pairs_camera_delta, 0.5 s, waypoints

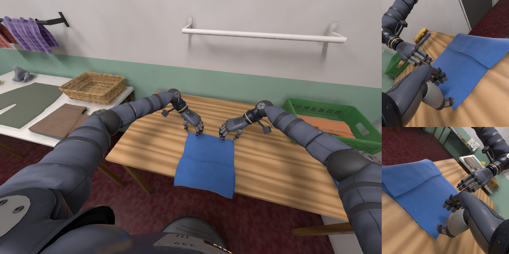R 206 61 682, -5 67 74, -100 -1 -6, 46, tips 15 17 124, 21 77 125, 4 77 125, -13 78 121, -28 80 109. L 7 29 713, 4 69 72, -87 -33 37, 47, tips 15 -16 125, 21 -77 126, 4 -77 126, -13 -78 122, -28 -80 109. Base. Head 14 48. Camera 617, 0 -67 -74

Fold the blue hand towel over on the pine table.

R: position x=+3 y=-6 z=+35 rotation rx=+0.0 ry=+10.8 rz=+11.6 grip=-1 thumb thumb_x=+0 thumb_y=+1 thumb_z=+0 index index_x=+0 index_y=+0 index_z=+0 middle middle_x=+0 middle_y=-1 middle_z=+0 ring ring_x=+0 ring_y=+0 ring_z=+0 little little_x=+0 little_y=+0 little_z=+0 | L: position x=+9 y=-3 z=+33 rotation rx=+0.5 ry=-10.6 rz=-11.6 grip=+1 thumb thumb_x=+0 thumb_y=+0 thumb_z=+0 index index_x=+0 index_y=+1 index_z=+0 middle middle_x=+0 middle_y=+1 middle_z=+0 ring ring_x=+0 ring_y=+0 ring_z=+0 little little_x=+0 little_y=+1 little_z=+0 | base forward=+0 left=+0 turn_left=+0.0 | head pan=-0.1 tilt=+0.0
